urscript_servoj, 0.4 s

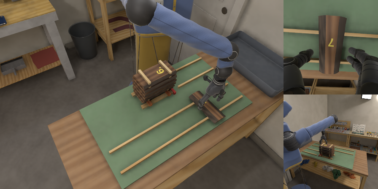R joints 109 2 -118 94 -61 17 67, 723 159 77, 0 1 -100, -42 91 1, 107, tips 0 -66 177, 15 64 178, -15 64 178. Torso joints 707. Base. Camera 1326 -326 1032, -59 9 -80, 14 99 1
servoj([1.8977, 0.0370, -2.0534, 1.6454, -1.0712, 0.2906, 1.1721])
rq_move(75)
set_thumb([0.000, -0.066, 0.177])
set_index([0.015, 0.064, 0.178])
set_middle([-0.015, 0.064, 0.178])
set_torso([0.707])
set_base([0.000, 0.000, 0.0000])

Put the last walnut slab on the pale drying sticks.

servoj([1.8565, 0.0314, -2.0694, 1.6355, -1.0574, 0.2531, 1.1676])
set_index([0.015, 0.065, 0.178])
set_base([0.000, 0.000, 0.0001])
